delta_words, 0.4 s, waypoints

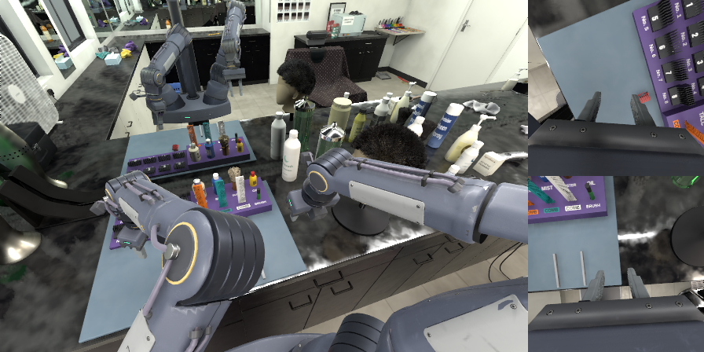R 103 481 374, -10 95 29, 96 0 30, 39. L -322 555 326, -19 98 1, 13 1 99, 51. Base. Camera 682, 0 67 74, 100 0 0

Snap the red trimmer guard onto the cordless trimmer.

R right 140 up 26 near 37 tipnear 11 tipright 3 L right 43 down 65 away 73 ccw 27 tipleft 4 B500500500
